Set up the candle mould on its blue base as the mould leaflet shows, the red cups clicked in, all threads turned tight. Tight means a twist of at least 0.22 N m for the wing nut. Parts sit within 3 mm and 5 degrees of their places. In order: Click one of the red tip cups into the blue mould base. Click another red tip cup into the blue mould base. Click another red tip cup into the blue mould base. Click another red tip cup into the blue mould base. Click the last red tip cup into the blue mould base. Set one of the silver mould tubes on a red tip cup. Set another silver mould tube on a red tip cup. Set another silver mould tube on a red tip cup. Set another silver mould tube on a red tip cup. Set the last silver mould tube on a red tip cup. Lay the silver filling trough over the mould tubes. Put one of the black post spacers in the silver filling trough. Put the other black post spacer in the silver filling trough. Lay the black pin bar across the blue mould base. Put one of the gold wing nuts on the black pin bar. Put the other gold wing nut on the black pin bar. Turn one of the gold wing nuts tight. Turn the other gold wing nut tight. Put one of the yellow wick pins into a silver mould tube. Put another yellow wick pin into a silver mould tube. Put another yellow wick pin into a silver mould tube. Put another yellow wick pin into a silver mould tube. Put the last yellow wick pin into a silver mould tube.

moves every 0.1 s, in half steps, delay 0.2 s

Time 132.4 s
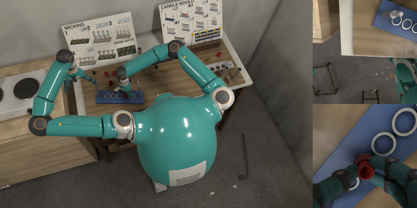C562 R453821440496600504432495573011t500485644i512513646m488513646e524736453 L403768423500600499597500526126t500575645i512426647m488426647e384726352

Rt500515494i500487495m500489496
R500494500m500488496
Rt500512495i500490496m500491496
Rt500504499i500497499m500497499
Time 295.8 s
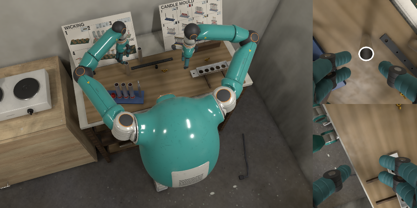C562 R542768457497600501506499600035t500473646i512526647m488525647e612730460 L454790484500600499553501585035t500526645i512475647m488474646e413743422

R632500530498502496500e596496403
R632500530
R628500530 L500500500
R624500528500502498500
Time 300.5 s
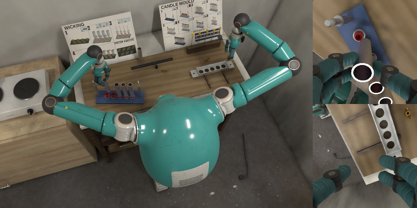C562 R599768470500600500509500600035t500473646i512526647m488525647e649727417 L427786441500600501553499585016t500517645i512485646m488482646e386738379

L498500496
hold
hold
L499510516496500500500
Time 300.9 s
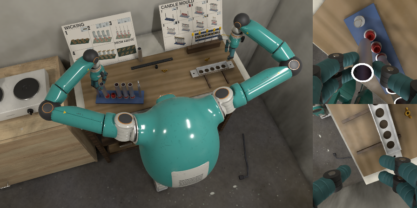C562 R599768470500600500509500600035t500473646i512526647m488525647e649727417 L425786437500600500553500585016t500517645i512485646m488482646e385737374

L498522530492500499500e505510537
L498528530
R500500500 L498524520498500502500
L500520506
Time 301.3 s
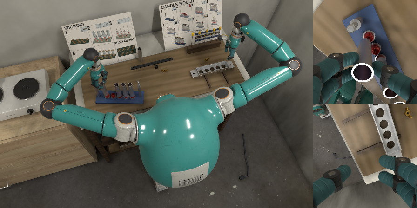C562 R599768470500600500509500600035t500473646i512526647m488525647e649727417 L424788440501600497553502585016t500517645i512485646m488482646e386738378

L500516500
L500514500
L500514500
L500514500
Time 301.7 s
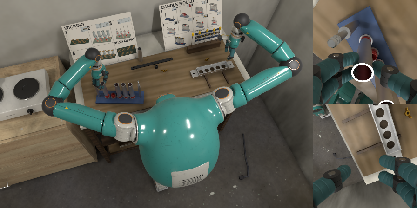C562 R599768470500600500509500600035t500473646i512526647m488525647e649727417 L424793442500600496553504585016t500517645i512485646m488482646e386740380

L500512500
hold
L500504500
hold
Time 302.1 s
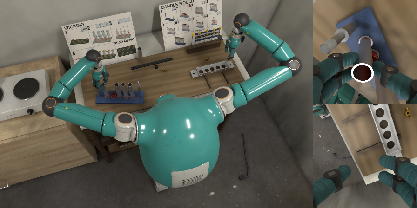C562 R599768470500600500509500600035t500473646i512526647m488525647e649727417 L424796442500600496553504585016t500516645i512485646m488482646e386741380

hold
Lt500491497i500506498m500508497
Lt500501500i500501500m500501500
Lt500502500i500499500m500499500
Lt500503500i500497500m500497500
Lt500503500i500496500m500496500
Lt500506500i500491500m500493500
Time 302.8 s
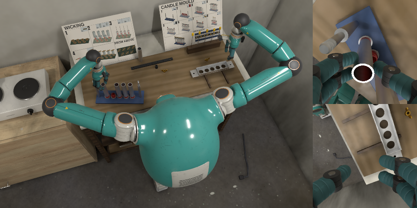C562 R599768470500600500509500600035t500473646i512526647m488525647e649727417 L424796442500600496553504585020t500519645i512484646m488481647e386741380

Lt500506500m500495500
hold
L500500500m500499500
hold
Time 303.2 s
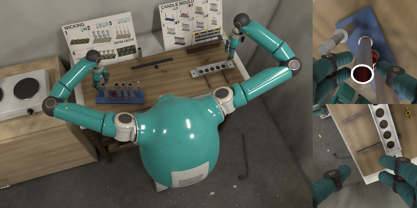C562 R599768470500600500509500600035t500473646i512526647m488525647e649727417 L424796442500600496553504585032t500525645i512476646m488475647e386741380

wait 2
L500492500
L500476500
L502450502500502500500
L506424504500504500500
L516422521500520498500
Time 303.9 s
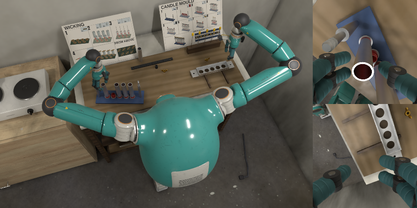C562 R599768470500600500509500600035t500473646i512526647m488525647e649727417 L424794442500600496553504585034t500526645i512474646m488474647e386740380

L533440545500542498500
L549466570500562498500e536496585
L563486589500576498500e549490598
L571496598502584498500e560490601
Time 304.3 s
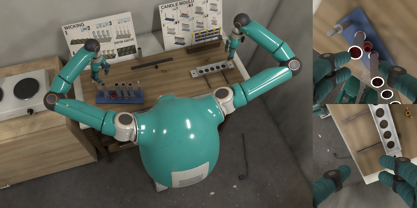C562 R599768470500600500509500600035t500473646i512526647m488525647e649726417 L429778449500600496571502571034t500526645i512474646m488474647e391737393

L572502600502586498500e569490598
L572498602504586498500e577490590
L572502602504586498500e585500589
L572500602504586498500
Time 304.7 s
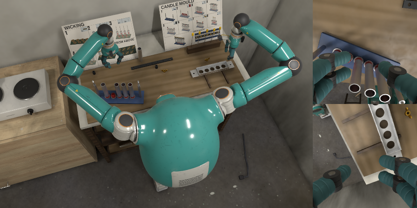C562 R599768470500600500509500600035t500473646i512526647m488525647e649726417 L442777468500600496597501524034t500526645i512474646m488474647e401735409

L572500602504586498500
L569506598504582498500
L563518589504574500500
L556530581504568500500
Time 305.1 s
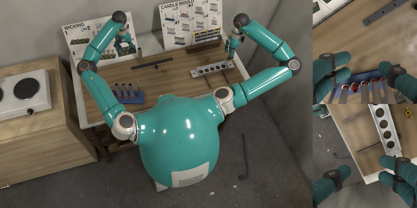C562 R599768470500600500509500600035t500473646i512526647m488525647e649726417 L458777490500600498592499460034t500526645i512474646m488474647e422735428

L547550570504560500500
L538568557504552500500
L521562536502532500500
L507540517502512500500
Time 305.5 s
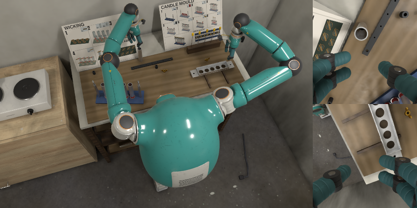C562 R599768470500600500509500600035t500473646i512526647m488525647e649726417 L470783507500600499560499420034t500526645i512474646m488474647e447738438

L500518506
hold
hold
hold
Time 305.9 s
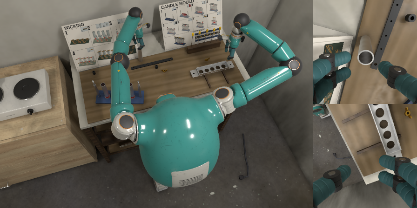C562 R599768470500600500509500600035t500473646i512526647m488525647e649726417 L473793512500600500548500412034t500526645i512474646m488474647e456742440

L502514498
L502526496
L500534496
L500536498
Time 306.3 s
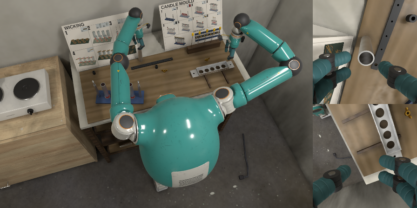C562 R599768470500600500509500600035t500473646i512526647m488525647e649726417 L474794512500600500548500412034t500526645i512474646m488474647e455743440

L502534498
L502528500
L500514500
L500506500
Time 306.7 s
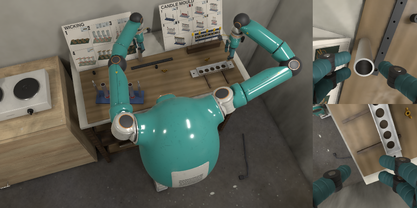C562 R599768470500600500509500600035t500473646i512526647m488525647e649726417 L474801511500600500548500412034t500526645i512474646m488474647e452747440

hold
hold
Lt500497500i500504500m500504500
Lt500496500m500505500
Li500504500m500505500
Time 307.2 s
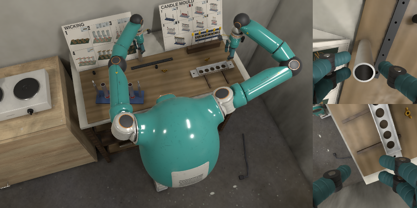C562 R599768470500600500509500600035t500473646i512526647m488525647e649726417 L474803511500600500548500412034t500526645i512474646m488474647e452748440

Lt500496500i500504500m500505500
Lt500496500i500504500m500505500
Li500504500m500505500
Lt500496500i500504500m500505500
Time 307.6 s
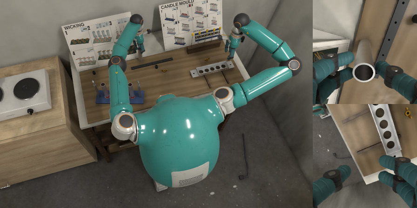C562 R599768470500600500509500600035t500473646i512526647m488525647e649726417 L474803511500600500548500412024t500521645i512479646m488480647e452748440

Lt500501500i500504500m500500499
Li500504500m500499499
Li500504500
Li500499500
Lt500493498i500503499m500505499
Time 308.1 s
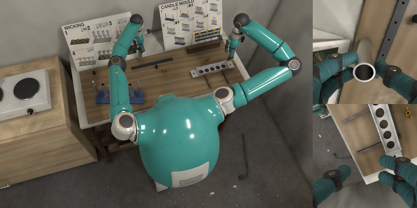C562 R599768470500600500509500600035t500473646i512526647m488525647e649726417 L474803511500600500548500412021t500521645i512484646m488481646e452748440

Lt500488496i500506497m500509498
Lt500491497m500507498
Lt500491497i500507497m500508497
L500496500t500490496i500508497m500510497
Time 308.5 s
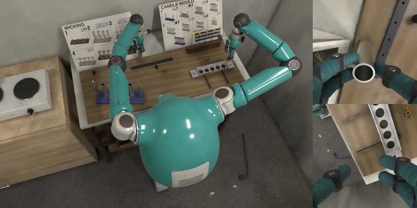C562 R599768470500600500509500600035t500473646i512526647m488525647e649726417 L474803511500600500548500412018t500519645i512485646m488482646e452748440

L500492500t500489496i500509497
L498482498500502500500t500488495m500511496
L490472493
L469468482500506500500t500487495i500509497
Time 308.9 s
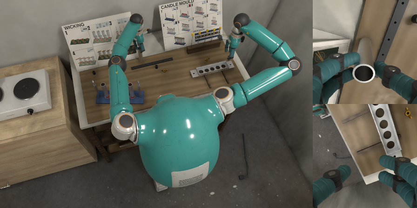C562 R599768470500600500509500600035t500473646i512526647m488525647e649726417 L474802511500600500548500412017t500518645i512486646m488483646e452748440

L446468466500512500500m500511496
L422476444500518500500t500487495i500510497m500512496
L410482425500522498500t500486494i500510496m500513495
L410486415498524498500t500484494i500511496m500514495
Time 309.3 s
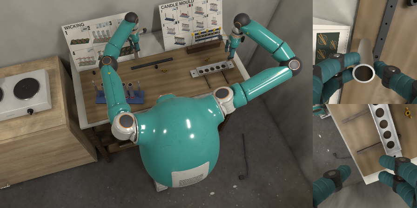C562 R599768470500600500509500600035t500473646i512526647m488525647e649726417 L466795506499600500542501409017t500518644i512486646m488483646e441744437

L419486407498524500500t500483493i500512495
L429486402498522500500
L438486397498522500500m500515494
L448486392498524500500
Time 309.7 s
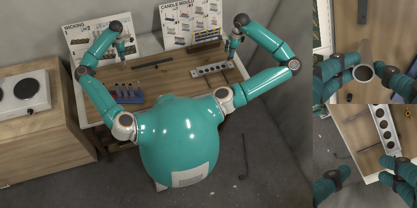C562 R599768470500600500509500600035t500473646i512526647m488525647e649726417 L447792487500600501525501403016t500518644i512486646m488483646e414743424

L457486386498524500500
L467486385498522500500
L476488390498522500500
L486492417498516500500
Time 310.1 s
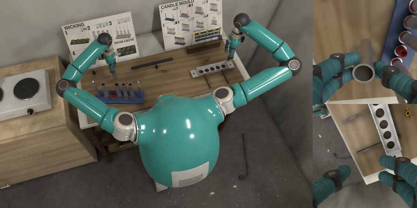C562 R599768470500600500509500600035t500473646i512526647m488525647e649726417 L436789460500600501506501400016t500518644i512486646m488483646e393741399

L494494449498510500500
L498498478
L501500492498502500500
hold
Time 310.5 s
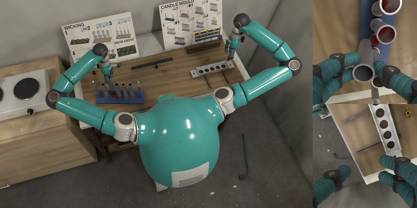C562 R599768470500600500509500600035t500473646i512526647m488525647e649726417 L434787447500600501498501400016t500518644i512486646m488483646e389739389

L500498500
hold
hold
L501508484
L500518470502500500500
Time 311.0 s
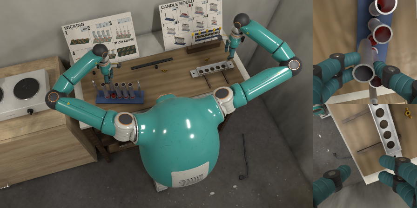C562 R599768470500600500509500600035t500473646i512526647m488525647e649726417 L434787446500600500497500400016t500518644i512486646m488483646e389739388

L500520472504500500500
L499520482e495496482
L501518492
L500514498
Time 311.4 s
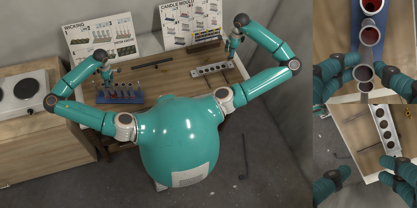C562 R599768470500600500509500600035t500473646i512526647m488525647e649726417 L434791441499600502497502400016t500518644i512486646m488483646e387739383

L500514500
L500514500
L500514500
L500512500
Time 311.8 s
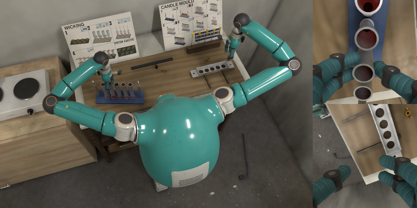C562 R599768470500600500509500600035t500473646i512526647m488525647e649727417 L434794441499600502497502400016t500518644i512486646m488483646e387739382

hold
L500504500
hold
hold
R495512510500494500500t500492500i500507500m500508500 Lt500492497i500506498m500508497
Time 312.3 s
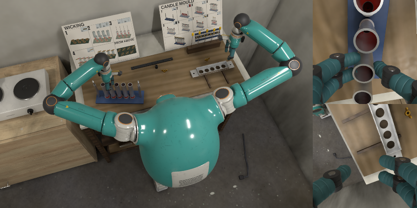C562 R599768470500600500509500600035t500473646i512526647m488525647e649726417 L434796441499600502497502400016t500518644i512486646m488483646e387740382

R488530523500486500500t500484500i500515500m500516500 Lt500499500i500501500m500501500
R479560540500478500500 Lt500501500i500498500m500499500
R474588552500472500500 L500500500t500503500i500497500m500497500
R472606554500472500500 L500484500t500503500i500496500m500496500
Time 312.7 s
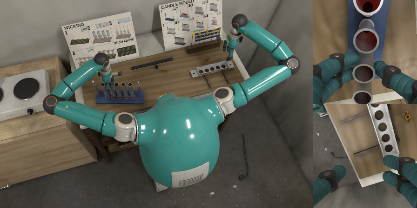C562 R597773473500600500502500600053t500464646i512534647m488534647e649728419 L434796441499600502497502400018t500519645i512486646m488483646e387740382

R474612550502474500500t500499500 L498460498t500506500i500491500m500494500
R479612542502476500500 L487430481500492500500
R483606535502480500500 L475412460500480500500m500496500
R488578519502488500500 L455424430500466500500t500502501i500497501
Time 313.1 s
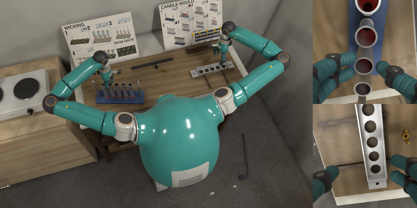C562 R591796484500600499481501598066t500458646i512541647m488541647e645736431 L434790440499600502498502400028t500524645i512480646m488478646e387739382

R495546508 L439446405498456498500i500498501
R498518502 L430462390498450498500
L430468388498448498500
R500502500 L432472392498450500500
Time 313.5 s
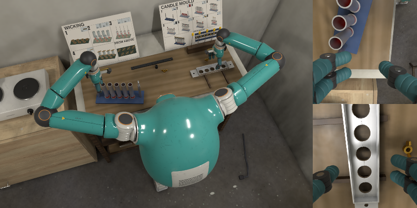C562 R590811488500600500474500597066t500458646i512541647m488541647e643743437 L423775424500600502525502403035t500527646i512475647m488475646e386730363

R502502500 L437474401496452500500e546480371
L452480424496462500500
L468486453498476500500
L484494479498488500500
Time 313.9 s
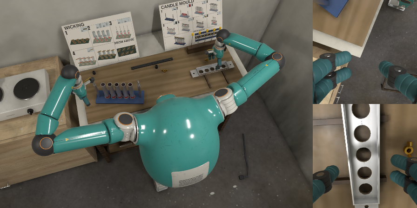C562 R590811488500600500474500597066t500458646i512541647m488541647e643744437 L409769401500600501559501419035t500527646i512475647m488475646e394723331

hold
L500500500
L500500500
R500502500
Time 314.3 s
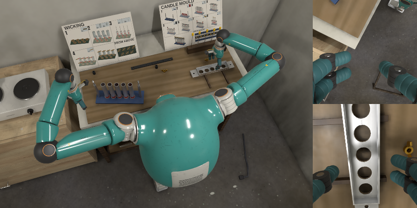C562 R590811488500600500474500597066t500458646i512541647m488541647e643743437 L406768397500600500565500424035t500527646i512475647m488475646e398723324

R500514498
R500528498
R500538498
R500542498
R500540500
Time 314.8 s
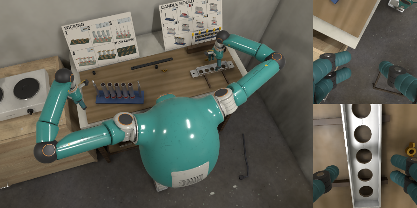C562 R590814488500600500474500597066t500458646i512541647m488541647e643744437 L406768397500600500565500424035t500527646i512475647m488475646e397723324

R500532500
R500518500
hold
R500500500
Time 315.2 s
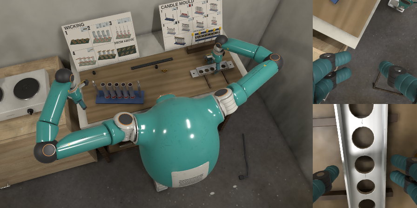C562 R590823488500600500474500597066t500458646i512541647m488541647e643748438 L406768397500600500565500424035t500527646i512475647m488475646e397723324

hold
Rt500504500i500496500m500496500
Rt500505500i500495500m500495500
Rt500505500
Rt500505500i500495500m500495500
Rt500505500i500495500m500495500
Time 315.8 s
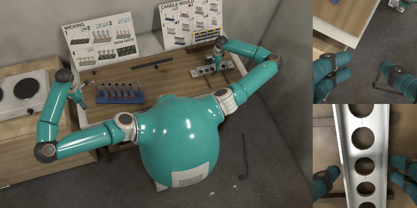C562 R590823488500600500474500597061t500460646i512538647m488538647e643748438 L406768397500600500565500424035t500527646i512475647m488475646e397723324

Rt500505500i500495500m500495500
Rt500505500i500495500m500495500
Rt500506499i500495499m500496499
Rt500516496i500487497m500488497
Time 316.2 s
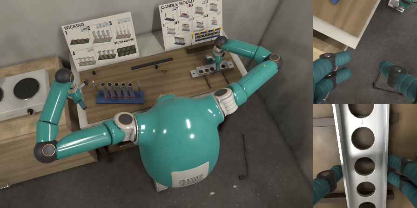C562 R590823488500600500474500597051t500466646i512533647m488533647e643748438 L406768397500600500565500424035t500527646i512475647m488475646e397723324

Rt500526492i500480495m500480495
R500496500t500528490i500478494m500479494
R498480500t500528490i500477494m500478494
R492458497
R471432490500502500500e494474504
R445416482500504500500t500527491
R418428474500504500500
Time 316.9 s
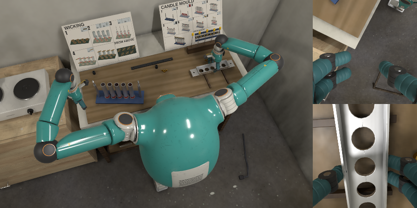C562 R589819487500600500474500597048t500468645i512533647m488533646e643746438 L406768397500600500565500424035t500527646i512475647m488475646e397723324

R398452466498506500500
R388462465498506500500
R387462463500506500500
R387464461500506500500e425504564
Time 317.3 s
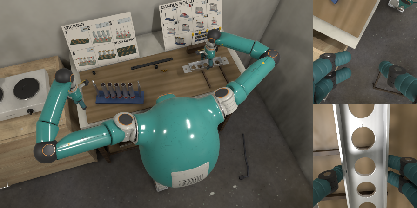C562 R573805482500600500477500597048t500468645i512533647m488533646e637745444 L406768397500600500565500424035t500527646i512475647m488475646e397723324

R389466463500506502500e415498562
R389466463498506502500e407496559
R389468463498508500500e395494554
R389466463500508500500e392488544
